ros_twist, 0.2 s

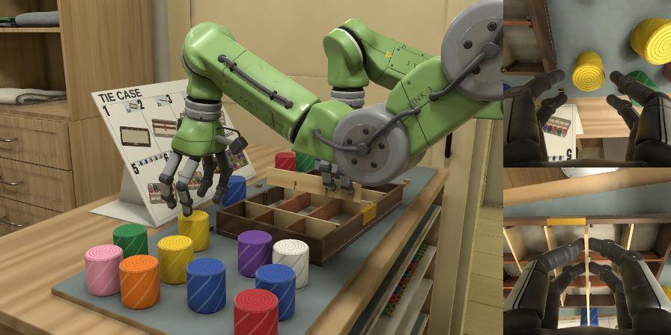R 420 -64 106, 0 -1 -100, 10 99 -1, 0, tips 19 -7 145, 18 6 146, -18 6 146, -18 -7 145. L 619 130 103, 16 -2 -99, 11 99 0, 57, tips 18 36 146, 18 -36 147, -18 -36 147, -18 36 147. Base. Camera 129 771 386, 49 -83 -27, -86 -51 0

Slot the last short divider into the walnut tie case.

right_twist: {linear: {x: -0.001, y: 0.012, z: -0.031}, angular: {x: 0.00, y: 0.00, z: 0.00}}
right_gripper: {position: 0.000}
right_thumb: {thumb_x: 0.000, thumb_y: 0.000, thumb_z: 0.000}
right_index: {index_x: 0.000, index_y: 0.000, index_z: 0.000}
right_middle: {middle_x: 0.000, middle_y: 0.000, middle_z: 0.000}
right_ring: {ring_x: 0.000, ring_y: 0.000, ring_z: 0.000}
left_twist: {linear: {x: 0.000, y: 0.000, z: 0.000}, angular: {x: 0.00, y: 0.00, z: 0.00}}
left_gripper: {position: 0.057}
left_thumb: {thumb_x: 0.000, thumb_y: 0.000, thumb_z: 0.000}
left_index: {index_x: 0.000, index_y: 0.000, index_z: 0.000}
left_middle: {middle_x: 0.000, middle_y: 0.000, middle_z: 0.000}
left_ring: {ring_x: 0.000, ring_y: 0.000, ring_z: 0.000}
cmd_vel: {linear: {x: 0.000, y: 0.000}, angular: {z: 0.00}}
